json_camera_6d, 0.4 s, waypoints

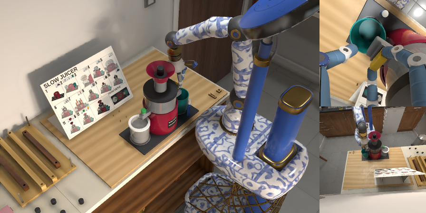R 84 -119 1819, 10 68 72, -66 59 -47, 42, tips 0 -36 146, 22 12 147, -23 12 147. Base. Camera 1433, 0 -70 -72
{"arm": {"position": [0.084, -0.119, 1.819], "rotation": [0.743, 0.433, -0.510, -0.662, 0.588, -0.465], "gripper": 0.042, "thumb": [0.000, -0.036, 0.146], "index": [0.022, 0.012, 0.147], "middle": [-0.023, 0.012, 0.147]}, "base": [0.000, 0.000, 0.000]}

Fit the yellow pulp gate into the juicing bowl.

{"arm": {"position": [0.086, -0.114, 1.822], "rotation": [0.748, 0.498, -0.439, -0.663, 0.591, -0.460], "gripper": 0.027, "thumb": [0.000, -0.036, 0.146], "index": [0.014, 0.011, 0.144], "middle": [-0.015, 0.011, 0.145]}, "base": [0.000, 0.000, 0.000]}
